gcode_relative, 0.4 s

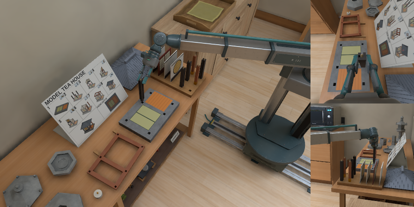R 630 -765 203, 76 1 -64, 1 -100 0, 19. Base. Camera 1373 -176 1182, -52 -35 -78, -56 83 0

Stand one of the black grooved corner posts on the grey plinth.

G91 G1 X-0.2 Y0.5 Z-14.8 A0.0 B0.0 C0.0 S0.4
